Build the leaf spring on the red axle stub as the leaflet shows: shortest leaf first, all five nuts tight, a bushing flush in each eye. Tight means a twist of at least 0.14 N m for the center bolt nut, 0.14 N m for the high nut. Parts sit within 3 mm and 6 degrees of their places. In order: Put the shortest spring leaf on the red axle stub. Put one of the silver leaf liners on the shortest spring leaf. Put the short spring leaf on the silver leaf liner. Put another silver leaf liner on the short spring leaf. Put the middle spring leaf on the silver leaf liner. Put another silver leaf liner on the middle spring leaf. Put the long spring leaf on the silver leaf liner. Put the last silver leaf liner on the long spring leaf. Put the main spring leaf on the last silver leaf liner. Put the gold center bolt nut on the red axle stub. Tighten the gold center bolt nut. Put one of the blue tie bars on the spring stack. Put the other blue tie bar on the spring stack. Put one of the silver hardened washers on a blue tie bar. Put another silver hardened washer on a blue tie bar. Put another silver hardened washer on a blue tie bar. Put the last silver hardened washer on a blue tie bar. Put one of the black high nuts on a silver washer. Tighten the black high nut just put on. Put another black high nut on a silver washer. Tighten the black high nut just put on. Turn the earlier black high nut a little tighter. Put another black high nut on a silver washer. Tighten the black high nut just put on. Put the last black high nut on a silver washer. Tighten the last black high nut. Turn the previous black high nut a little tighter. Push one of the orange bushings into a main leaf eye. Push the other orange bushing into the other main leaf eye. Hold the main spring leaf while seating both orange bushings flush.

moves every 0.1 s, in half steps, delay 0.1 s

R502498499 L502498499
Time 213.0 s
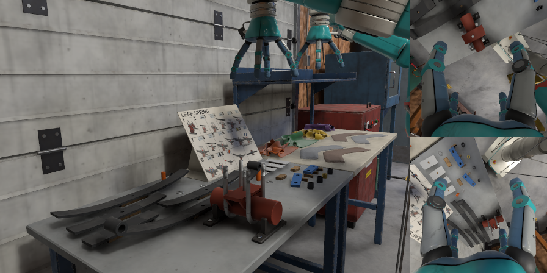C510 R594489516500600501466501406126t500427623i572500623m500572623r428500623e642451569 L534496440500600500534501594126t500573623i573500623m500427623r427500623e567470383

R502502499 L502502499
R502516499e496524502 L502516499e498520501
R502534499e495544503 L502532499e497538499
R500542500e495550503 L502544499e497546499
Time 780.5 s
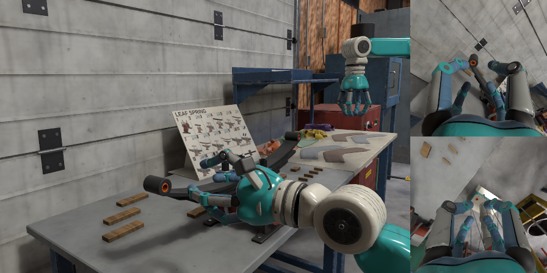C510 R624529514500600499573499432030t500478623i522500623m500522623r478500623e695478525 L499540371422499563500400499048t500531623i531500623m500469623r470500623e589577299

hold
hold
hold
hold
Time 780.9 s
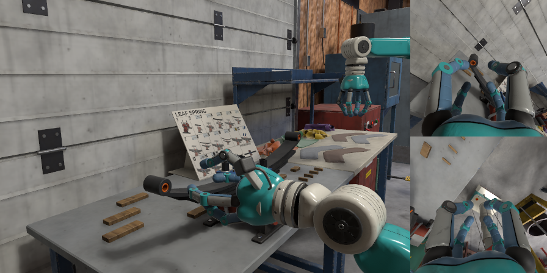C510 R624529514500600499573499432030t500478623i522500623m500522623r478500623e695478525 L499540371422499563500400499048t500531623i531500623m500469623r470500623e589577299

hold
hold
hold
hold
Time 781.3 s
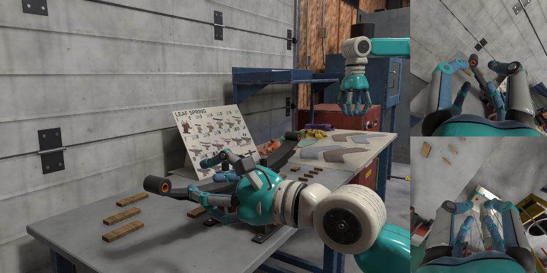C510 R624529514500600499573499432030t500478623i522500623m500522623r478500623e695478525 L499540371422499563500400499048t500531623i531500623m500469623r470500623e589577299

hold
hold
hold
hold
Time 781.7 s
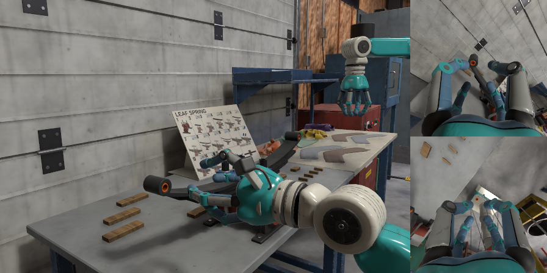C510 R624529514500600499573499432030t500478623i522500623m500522623r478500623e695478525 L499540371422499563500400499048t500531623i531500623m500469623r470500623e589577299

done
